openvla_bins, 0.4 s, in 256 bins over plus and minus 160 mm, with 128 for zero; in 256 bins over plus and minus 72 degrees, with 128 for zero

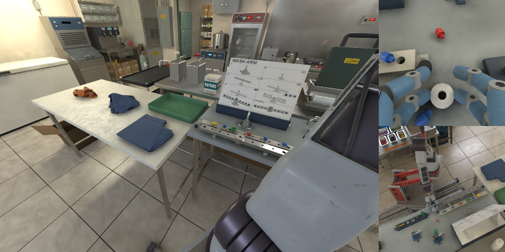R 525 144 609, 40 26 88, 81 34 -47, 30, tips 18 -23 146, 18 23 146, -18 24 147, -18 -24 147. Base. Head -31 37. Camera 1388, 0 -80 -60

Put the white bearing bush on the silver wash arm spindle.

128 126 127 128 128 128 53 128 126 129 128 132 129 128 132 129 128 124 129 128 128 128 128 128
